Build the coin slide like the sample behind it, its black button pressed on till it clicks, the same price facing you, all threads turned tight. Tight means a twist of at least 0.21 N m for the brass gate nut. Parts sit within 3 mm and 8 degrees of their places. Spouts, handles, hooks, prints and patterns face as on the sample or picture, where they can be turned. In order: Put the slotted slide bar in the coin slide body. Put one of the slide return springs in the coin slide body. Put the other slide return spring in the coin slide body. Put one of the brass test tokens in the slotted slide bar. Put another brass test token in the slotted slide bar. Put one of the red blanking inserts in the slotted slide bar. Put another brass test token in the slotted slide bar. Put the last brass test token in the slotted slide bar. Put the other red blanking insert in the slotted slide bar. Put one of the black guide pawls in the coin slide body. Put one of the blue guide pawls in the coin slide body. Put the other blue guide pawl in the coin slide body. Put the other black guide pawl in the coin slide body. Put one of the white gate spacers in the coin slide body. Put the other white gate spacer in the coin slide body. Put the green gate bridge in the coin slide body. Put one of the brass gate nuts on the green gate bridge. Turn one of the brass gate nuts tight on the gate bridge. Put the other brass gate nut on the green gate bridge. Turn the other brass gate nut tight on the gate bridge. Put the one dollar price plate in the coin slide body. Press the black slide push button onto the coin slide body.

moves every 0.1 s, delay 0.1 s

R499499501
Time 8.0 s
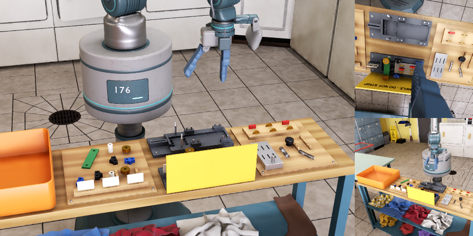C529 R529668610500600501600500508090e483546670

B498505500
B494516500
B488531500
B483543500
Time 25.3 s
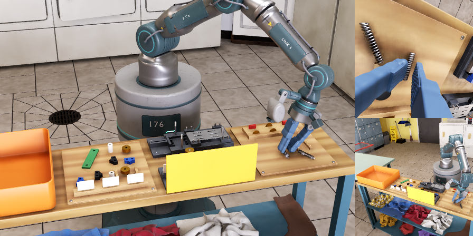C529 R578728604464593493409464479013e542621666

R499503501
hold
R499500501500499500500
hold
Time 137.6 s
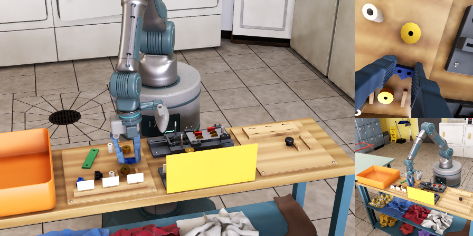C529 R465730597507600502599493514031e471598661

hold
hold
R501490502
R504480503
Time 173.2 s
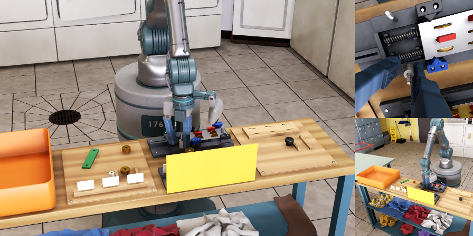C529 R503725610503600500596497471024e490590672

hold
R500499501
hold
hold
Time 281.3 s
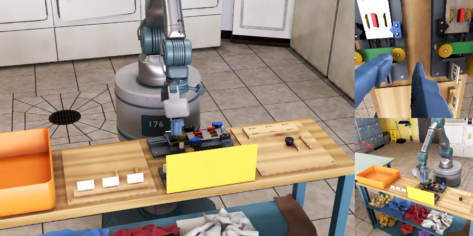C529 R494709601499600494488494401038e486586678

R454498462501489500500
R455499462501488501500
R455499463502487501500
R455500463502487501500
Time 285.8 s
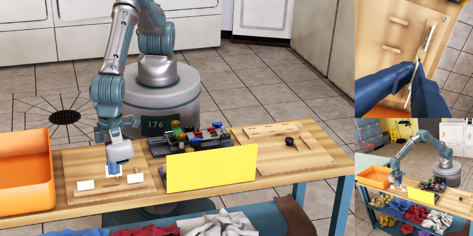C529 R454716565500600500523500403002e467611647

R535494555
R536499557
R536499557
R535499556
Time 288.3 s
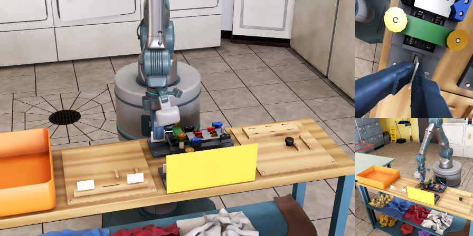C529 R482721616500600501523501403002e481586678

R500505501
R500504501
R500502501
hold
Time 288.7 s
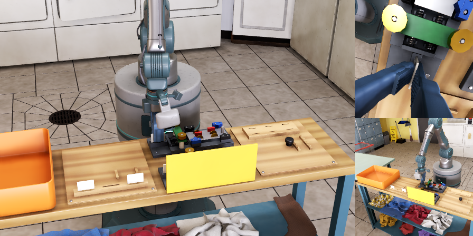C529 R482724616500600501523501403002e481587677

hold
R500499501500500500510
R500499501500500500508
hold
hold
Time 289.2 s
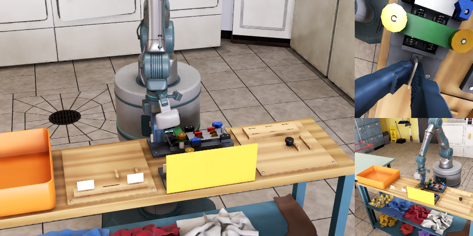C529 R482724616500600501523501403014e481587677

hold
hold
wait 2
R501497500500500500511
R501494499
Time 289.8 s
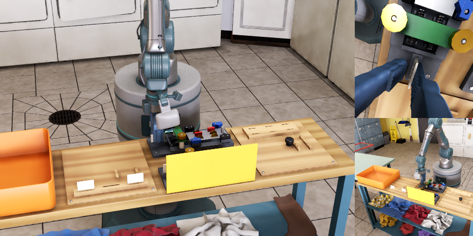C529 R482724616500600501523501403014e481587677

R500486499
R500475500
R502460501
R509451501
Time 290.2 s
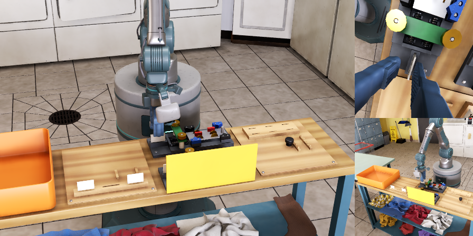C529 R482716616500600501523501403025e481585680

R531461499500499500500
R554479498500497500500
R566492498500495500500
R567498499500493500500
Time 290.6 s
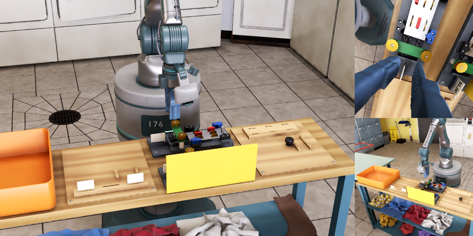C529 R498702615500600501526501403025e485581690

R567499499500490500500
R567500499500488499500
R567500499500487499500
R566500499500487499500
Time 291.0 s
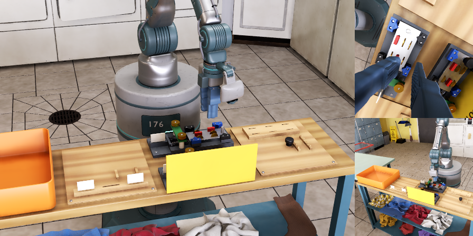C529 R527702616499600500540501409025e495583687

R567500499500487499500
R567500499500487499500
R566501499500487499500
R566501499500488499500
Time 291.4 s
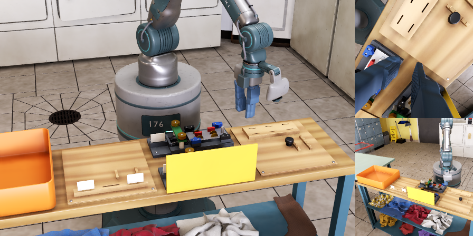C529 R556702616498600500557501418025e508588683

R564505499500490499500
R560511499500493498500
R547520500500496498500
R531525500500498499500
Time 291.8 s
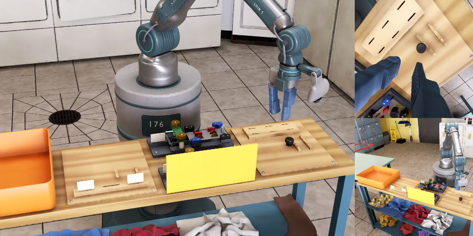C529 R583705616498600500568501426025e523597678

R515523500
R505516501
R500507501
hold
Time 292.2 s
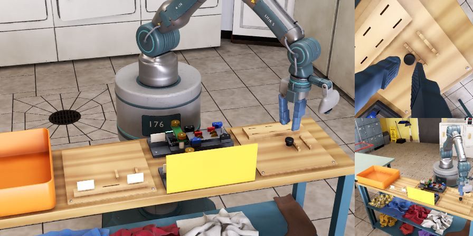C529 R589714616499600501568501427025e531604675

hold
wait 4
R498499501
hold
R499498501
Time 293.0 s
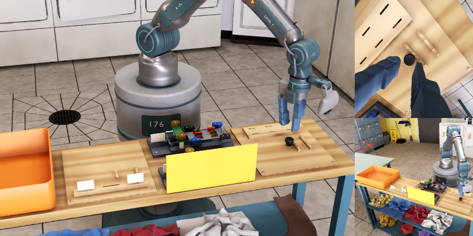C529 R589714616499600500568501427025e531604675

hold
R497503503
R494512507
R493518508
R494518507
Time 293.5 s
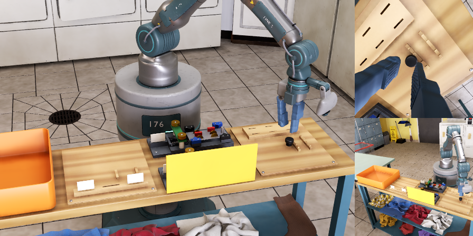C529 R587718618499600500568501427025e531604674

R496514504
R498509502
R497505501
R493501500
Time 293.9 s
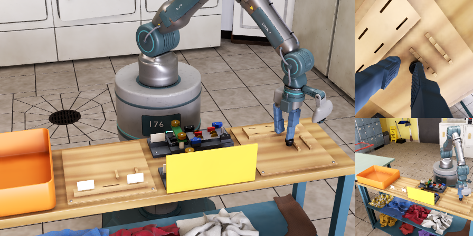C529 R586724619499600500568501427025e532605674

R491500500
R492500500
R495499500
R497498500
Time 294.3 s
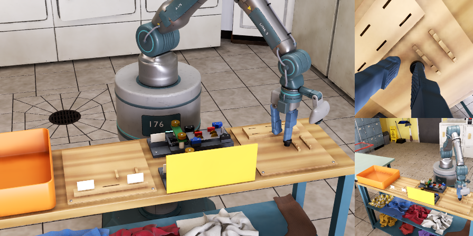C529 R584724619499600500568501427025e530604673

R498497501
R499497501
hold
hold
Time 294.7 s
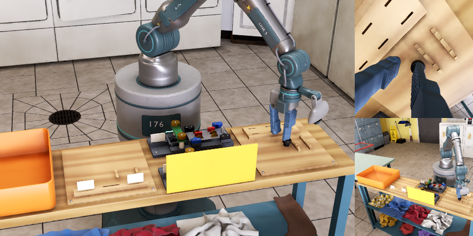C529 R583724618499600500568501427025e530604674

R499494501500500500510
R499490501500501500500
R500487499500509500500
R501487497500518500500
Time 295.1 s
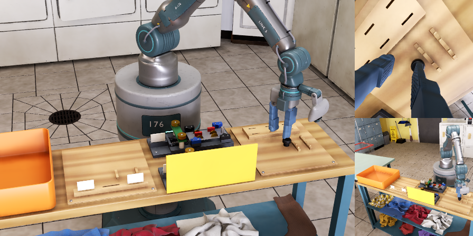C529 R583721618499600501564501423035e529603674

R501491494500527500500
R502495492500532499500
R502498492500525499500
R501500493500515500500
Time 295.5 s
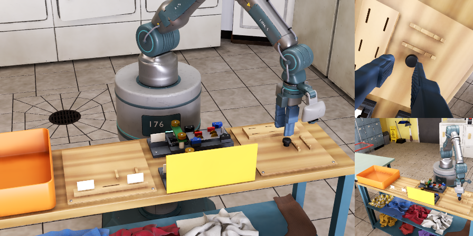C529 R584718615500600501532501405035e529604673

R500500496499507500500
hold
R499498501500500500500
hold
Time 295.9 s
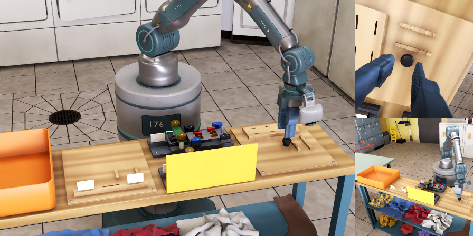C529 R585719614499600501523501403035e530605672

hold
hold
R501507501
R502516501
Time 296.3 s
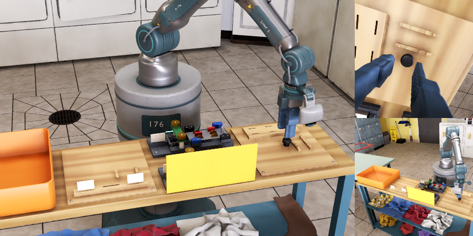C529 R585720614499600501523501403035e530605672

R501519501
R500515502
R499511502
R499507502
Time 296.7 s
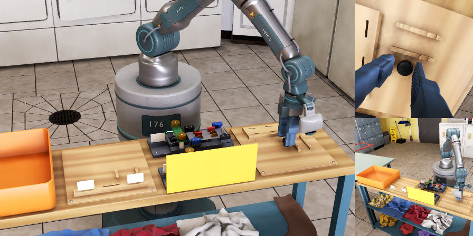C529 R586727614499600501523501403035e532608670

R499503501
R499500501
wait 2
R499498501500500500465
hold
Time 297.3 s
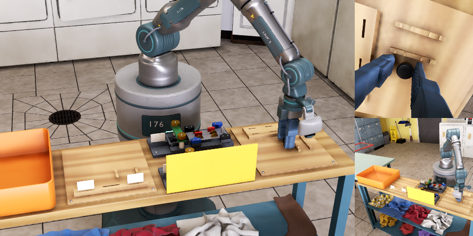C529 R586729614499600501523501403035e533609669

hold
hold
hold
hold
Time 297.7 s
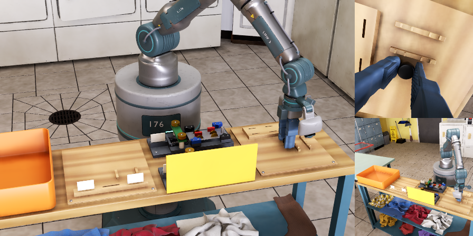C529 R586729614499600501523501403026e533609669

R499490501
R496480501
R487468504499498500500
R475463507500496500500
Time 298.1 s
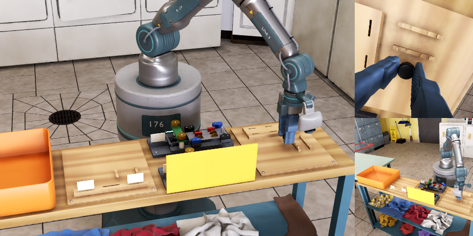C529 R583721614499600500524501403026e530605672

R461469511500493500500
R450481514500491500500
R445491516500490500500
R443496516500489501500
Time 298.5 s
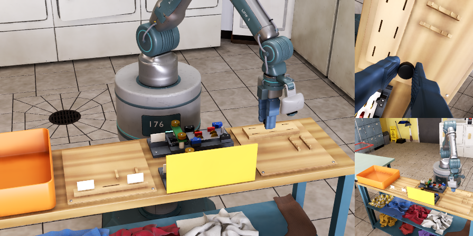C529 R567713618500600500534500406026e519595678

R445499516501490501500
R449501515501492501500
R457503512500495501500
R466504510500497501500
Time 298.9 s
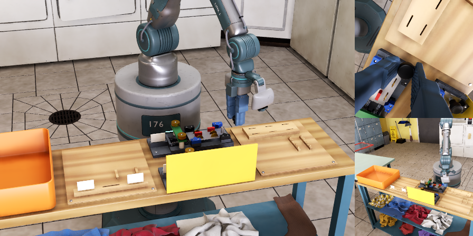C529 R544713624500600501547500412026e507587684

R478506507
R488506504
R495503502
hold
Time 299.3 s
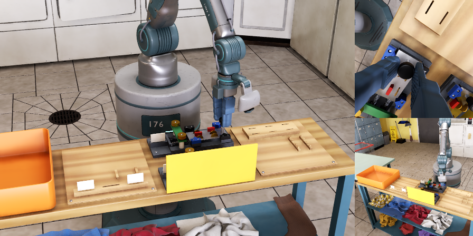C529 R536716626499600501548501412026e503586685

R499499501
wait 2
R499500501
R499502501
R499504501
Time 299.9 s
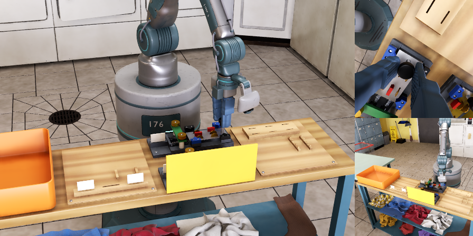C529 R535717626499600501548501412026e503586684

R500504501
R500503501
R499504501
R499504501
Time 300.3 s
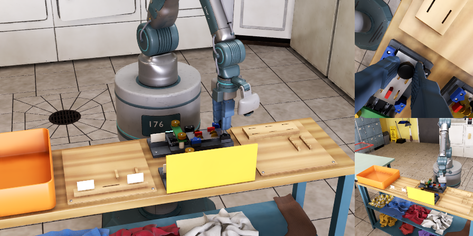C529 R536719626499600501548501412026e504587684

R499504500
R499504501
R499505501
R499507501
R499510501
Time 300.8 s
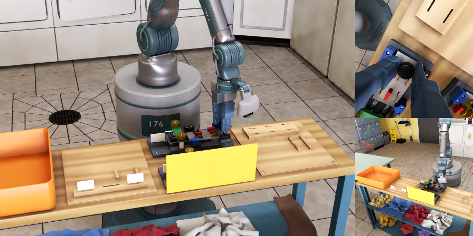C529 R536720626499600501548501412026e504587682

R499511501
hold
hold
R499506501
R499502501
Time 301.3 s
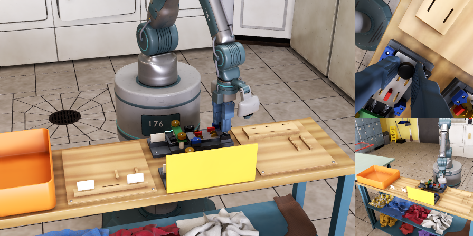C529 R536720626499600501548502412026e504588682

R499499501
R499496501
R499495501
hold
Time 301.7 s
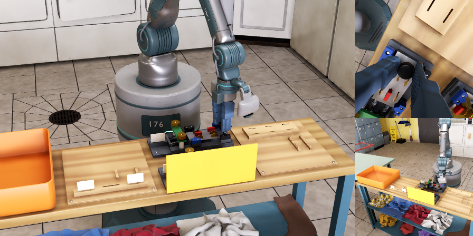C529 R536720626499600501548501412026e504587683

hold
hold
hold
hold
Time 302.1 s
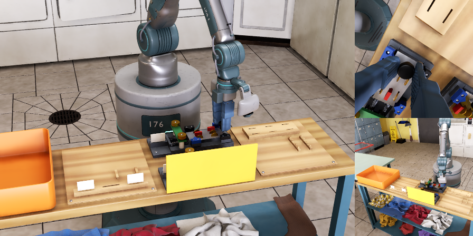C529 R535719626500600501548501412026e504587683

hold
R499498501500500500510
R499498500500500500509
hold
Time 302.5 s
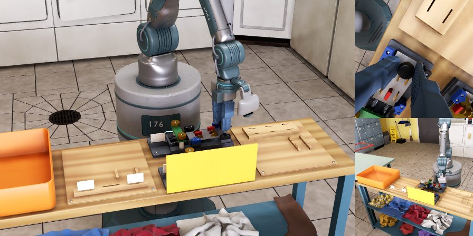C529 R536719626500600501548501412026e504587683

hold
hold
hold
hold
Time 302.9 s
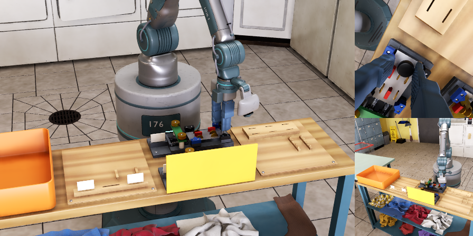C529 R535719626499600501548501412035e504587683

R500499500
hold
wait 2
R500497500500500500510
R500494499
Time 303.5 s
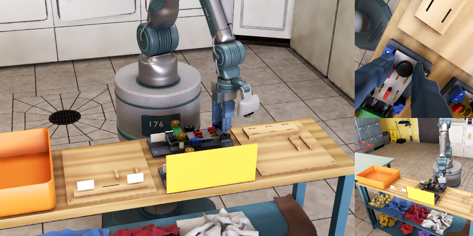C529 R536719625499600501548501412035e504587683

R500486500
R499476501500497500500
R499462500499486500500
R499451500500474500500
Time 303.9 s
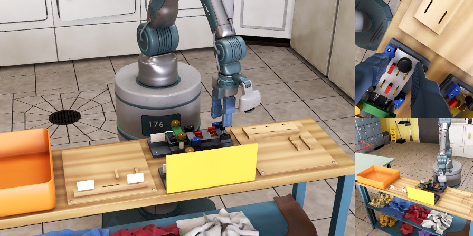C529 R536713625499600501550501413045e502585686

R499448501500463500500
R498450501500456500500
R493452501501453500500
R487455501501452500500
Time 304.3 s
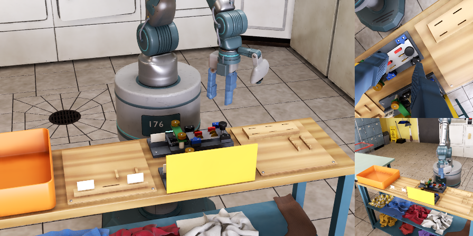C529 R536692625500600500586500449045e496580696

R474464501501454500500
R463475502500458500500
R458488503500470500500
R461498503500482501500
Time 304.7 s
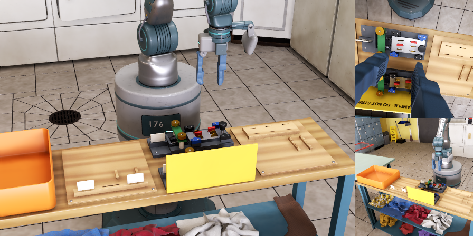C529 R526677625500600500599500515045e489578705

R472504503500492501500
R484506502
hold
hold
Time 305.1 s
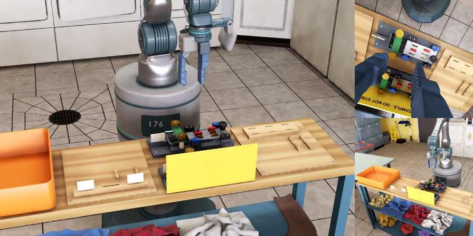C529 R514678625501600500595499532045e486577708

R500499501
R499499501
hold
hold
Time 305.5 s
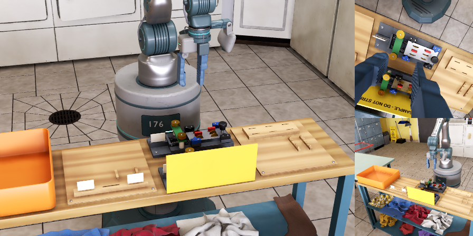C529 R513678625500600500595500531045e486577708

hold
hold
hold
hold
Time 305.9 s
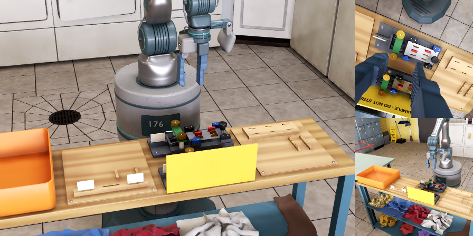C529 R513678625500600500595500531045e486577708

hold
hold
hold
hold
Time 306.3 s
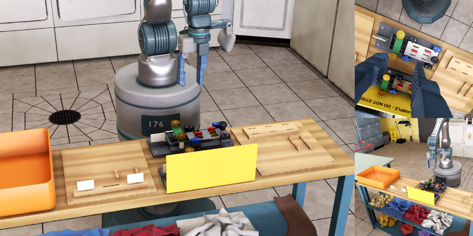C529 R513678625500600500595500531045e486577708

done
